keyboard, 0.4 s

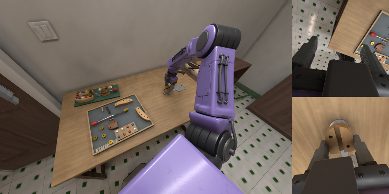R 184 539 574, 0 100 0, -41 0 91, 55. L -533 281 198, 0 100 0, 78 0 63, 94. Base. Head -39 49. Camera 598, 0 75 66, 100 0 0

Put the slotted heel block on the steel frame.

R> f10 x10
